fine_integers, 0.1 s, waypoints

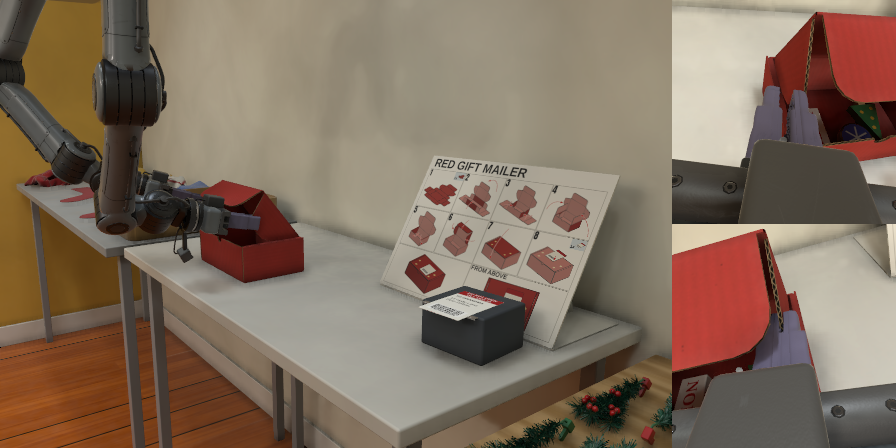R 314 -105 127, 98 -6 -21, -7 -100 -4, 2. L 285 130 146, 92 -27 -30, -28 -96 0, 9. Base. Camera -269 -1239 392, 57 80 -21, 82 -58 0
31424,-10541,12743,24373,-1215,19648,170,28516,12975,14633,23762,-3469,17531,943,0,0,0

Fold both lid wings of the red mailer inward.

31510,-10571,12813,24358,-1241,19697,0,28971,13469,18253,23577,-4227,17111,643,-2,-7,1
